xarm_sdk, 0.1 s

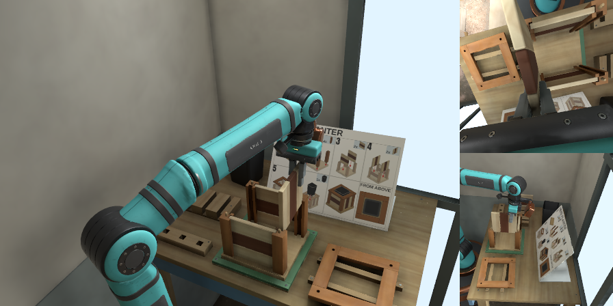R 500 -35 268, -12 -4 -99, -29 96 0, 13. Camera -233 -598 958, 56 63 -54, 71 -70 -8
arm.set_servo_cartesian([500.3, -34.5, 267.6, 180.0, -7.3, -163.3])
arm.set_gripper_position(97)

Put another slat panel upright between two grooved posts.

arm.set_servo_cartesian([500.5, -34.9, 251.1, 180.0, -7.4, -163.3])
arm.set_gripper_position(0)
